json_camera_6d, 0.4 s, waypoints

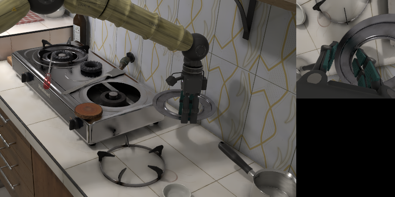R 131 53 1361, -6 92 40, -6 -40 92, 50. Camera 836, 8 -88 -48
{"arm": {"position": [0.131, 0.053, 1.361], "rotation": [-0.997, -0.031, -0.076, -0.057, -0.399, 0.915], "gripper": 0.050}}

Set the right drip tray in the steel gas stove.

{"arm": {"position": [-0.009, -0.019, 1.395], "rotation": [-0.992, -0.009, -0.129, -0.115, -0.393, 0.912], "gripper": 0.036}}
